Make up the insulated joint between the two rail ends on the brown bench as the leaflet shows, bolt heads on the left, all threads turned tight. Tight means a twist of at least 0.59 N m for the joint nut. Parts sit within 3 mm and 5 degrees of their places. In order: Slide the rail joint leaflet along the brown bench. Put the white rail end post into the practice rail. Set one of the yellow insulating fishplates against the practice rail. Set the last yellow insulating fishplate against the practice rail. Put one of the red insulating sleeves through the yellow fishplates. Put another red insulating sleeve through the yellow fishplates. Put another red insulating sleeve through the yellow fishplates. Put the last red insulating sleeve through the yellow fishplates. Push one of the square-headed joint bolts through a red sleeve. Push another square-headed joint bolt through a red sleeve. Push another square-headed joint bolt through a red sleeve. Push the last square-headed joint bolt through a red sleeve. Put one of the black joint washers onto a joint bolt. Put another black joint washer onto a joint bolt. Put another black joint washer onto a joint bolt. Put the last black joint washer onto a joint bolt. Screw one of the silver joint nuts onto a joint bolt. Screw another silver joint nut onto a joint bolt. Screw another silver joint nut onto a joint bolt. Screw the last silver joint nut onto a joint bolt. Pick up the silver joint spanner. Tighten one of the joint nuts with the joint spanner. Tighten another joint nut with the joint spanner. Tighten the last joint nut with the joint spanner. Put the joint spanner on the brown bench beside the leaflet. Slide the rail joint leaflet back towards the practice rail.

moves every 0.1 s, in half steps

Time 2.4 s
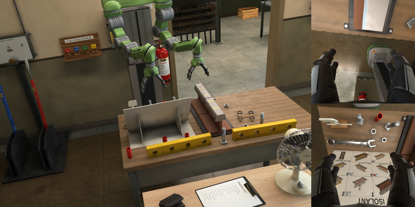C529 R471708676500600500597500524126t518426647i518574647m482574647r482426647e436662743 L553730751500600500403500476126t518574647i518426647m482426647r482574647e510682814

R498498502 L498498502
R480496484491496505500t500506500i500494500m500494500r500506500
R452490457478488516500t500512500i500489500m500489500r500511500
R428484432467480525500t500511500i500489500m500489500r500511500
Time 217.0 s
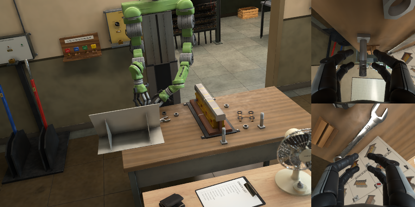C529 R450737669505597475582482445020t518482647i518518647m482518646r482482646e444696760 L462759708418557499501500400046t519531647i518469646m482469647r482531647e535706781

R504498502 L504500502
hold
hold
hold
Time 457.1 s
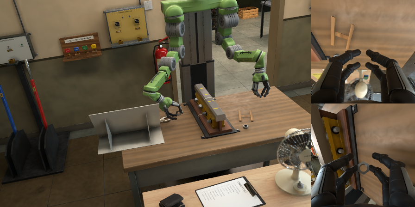C529 R507752656565576503425565487043t519470647i518530647m482521649r482480649e499688722 L645739669504597475599500515011t518514647i518486647m482486647r482514647e621693758

R516504504460452498500 L472510501502514502500
R518504504452444497500 L468510501502518504500
R519504506448438495500 L461514504502524504500
R518502506448438495500 L457514504501530506500
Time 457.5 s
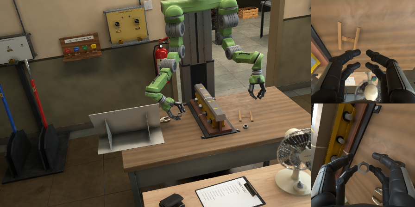C529 R511753656566575504442554439043t519470647i518530647m482521649r482480649e501692723 L638742669498597476600502500011t518514647i518486647m482486647r482514647e621693758

R514502505448438495500 L455516504499534506500
R514504505448438495500 L458514502499534506500
R514504503448438495500 L460514502499534506500
R514502503446438495500 L462512502499534508500
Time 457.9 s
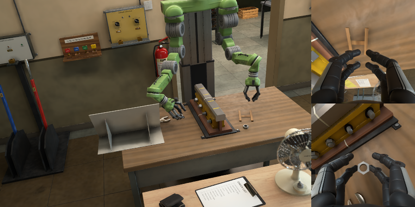C529 R513754657566575505478526406043t519470647i518530647m482521649r482480649e502696724 L629745669488597477597506476011t518514647i518486647m482486647r482514647e620694758

R512502503446438495500e506526503 L464514502499536508500e500500496
R514502505446438495500 L466512503497536508500
R512502505446438495500 L466512503495534508500
R512500505446438493500 L466510501495534510500
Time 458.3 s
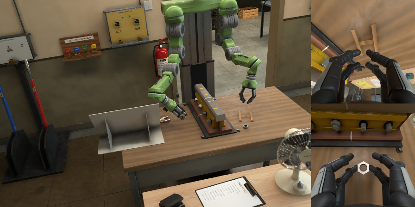C529 R515754657567574506517493402043t519470647i518530647m482521649r482480649e503700725 L622747669479596480589510456011t518514647i518486647m482486647r482514647e620695757

R512502505448438493500 L466512503495534510500
R512502503448440493500 L466512503493534507500
R512502503446440495500 L466512503493534507500
R512502503444440492500 L466510501493534509500
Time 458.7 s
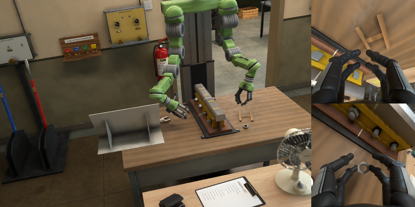C529 R518755658567574507557454432043t519470647i518530647m482521649r482480649e504703725 L614750669468593483573513433011t518514647i518486647m482486647r482514647e619696756

R512502505444440492500 L468510503491532509500
R512502505446440493500 L468512503491532509500
R512502505446440493500 L466512503489532509500
R512502503446440493500 L464514502489532509500
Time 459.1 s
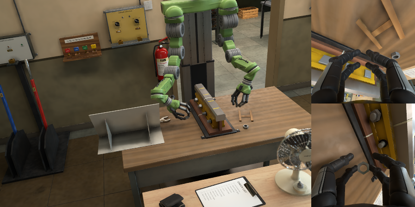C529 R520756658568573508572435476043t519470647i518530647m482521649r482480649e504706725 L607752669460590485557512419011t518514647i518486647m482486647r482514647e619698755

R512502503444440492500 L462514502487532511500
R512502503444440492500 L460512502487532511500
R512502505444440492500 L458514502487530511500
R514500505444440492500 L456516502487530511500
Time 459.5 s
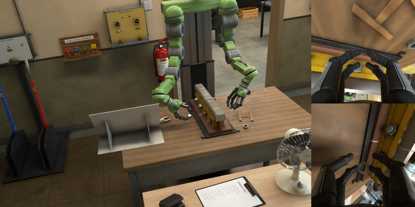C529 R522757659569572509564434540043t519470647i518530647m482521649r482480649e505709726 L597756669449585488534507406011t518514647i518486647m482486647r482514647e619700754

R514502505445440490500 L454516501487528509500
R514502503445440490500 L453516503487526509500
R514502503445440490500 L456514502489520507500
R516502506445442490500 L458514502493512505500
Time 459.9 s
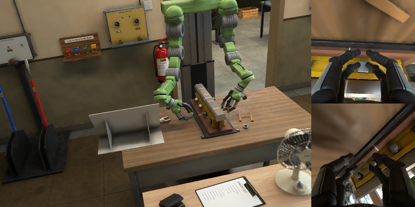C529 R525758659569571511533455583043t519470647i518530647m482521649r482480649e506711726 L587759669443582490518501402011t518514647i518486647m482486647r482514647e617703752

R516504506445442490500 L464508498496506504500
R518504506445442490500 L472506499
R523506506445444490500 L480502500
R531508507451450491500 L484502500
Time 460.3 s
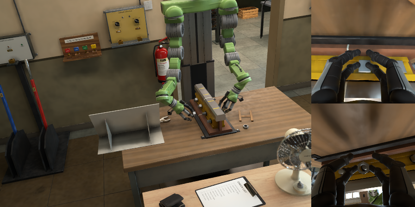C529 R529759660570571511494491599043t519470647i518530647m482521649r482480649e507713727 L582761668442581491516500401011t518514647i518486647m482486647r482514647e616703752

R541514510468468495500 L488502501
R549516511 L492502501
R535514510 L492500501
hold
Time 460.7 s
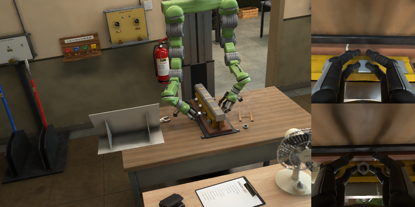C529 R537762661570571511484500599043t519470647i518530647m482521649r482480649e511716729 L581761668442581490516500401011t518514647i518486647m482486646r482513646e616704751

Lr500501500
hold
R498498502
Lr500501501
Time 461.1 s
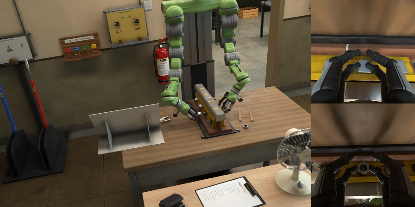C529 R537762661570571511484500599043t519470647i518530647m482521649r482480649e511716730 L581761668442581490516500401011t518514647i518486647m482486646r482514646e616704751

hold
hold
hold
Lm500499501
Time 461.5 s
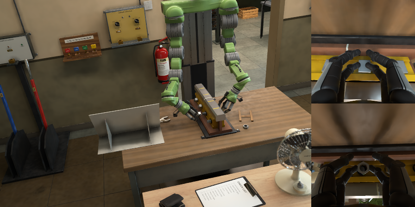C529 R537762661570571511484500599043t519470647i518530647m482521649r482480649e511716730 L581761668442581490516500401011t518514647i518486647m482486646r482514646e616704751

R496500500
hold
Lr500501501
hold
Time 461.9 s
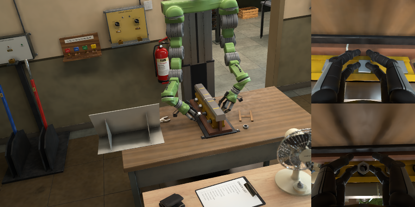C529 R537762661570571511484500599043t519470647i518530647m482521649r482480649e510716729 L581761668442581490516500401011t518514647i518486647m482486647r482514646e616704751

R498498502
hold
hold
Lr500502501
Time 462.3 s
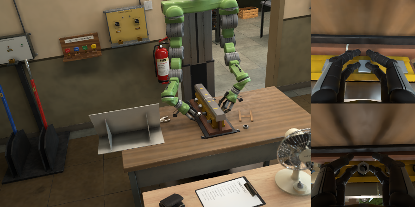C529 R537762661570571511484500599043t519470647i518530647m482521649r482480649e510716729 L581761668442581490516500401011t518514647i518486647m482486647r482514646e616704751

hold
hold
R504498500
R510498497500498498500
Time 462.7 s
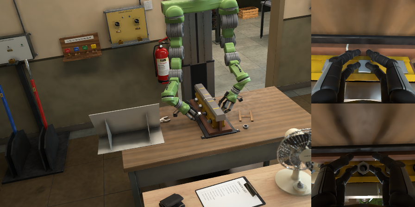C529 R538762661570571511484500599043t519470647i518530647m482521649r482480649e510716729 L581761668442581490516500401011t518514647i518486647m482486647r482514646e616704751

R516498498 Lr500502502
R518496498
R518498502
R516498504 Lm500499500
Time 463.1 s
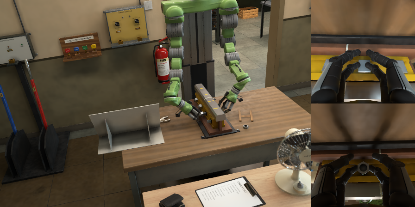C529 R542762660570570512483500599043t519470647i518530647m482521649r482480649e511715729 L581761668442581490516500401011t518514647i518486647m482486647r482513647e616703751

R516498506 Lr500503501
R514498503
R510498503
Lr500504501
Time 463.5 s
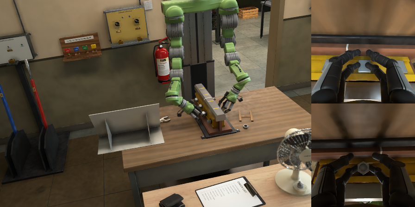C529 R544762661570570512483500599043t519470647i518530647m482521649r482480649e512716730 L581761668442581490516500401011t518514647i518486647m482486647r482513646e616704751

hold
hold
hold
hold
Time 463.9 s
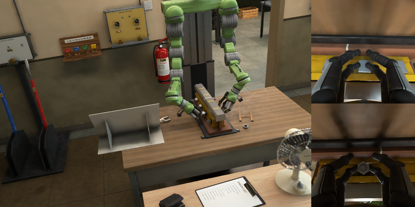C529 R544762661570570512483500599043t519470647i518530647m482521649r482480649e512716730 L581761668442581490516500401011t518514647i518486647m482486646r482514646e616704752

hold
Rm500493498r500508498 Lr500504502
Rm500499500r500501500
Rt500499500i500501500m500501500r500499500
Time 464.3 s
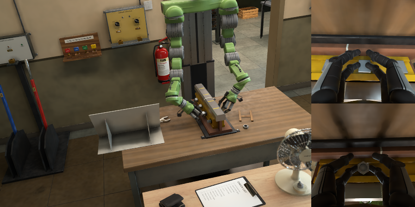C529 R544762661570570512483500599043t519470647i518530647m482522649r482479650e512716730 L581761668442581490516500401011t518514647i518486647m482486646r482514646e616704752

Rt500498500i500502500m500502500r500498500
R500500502t500497500i500503500m500502500 Lm500498501
Rt500496500i500504500m500503499r500498499
Rt500495500i500505500m500507498r500493498
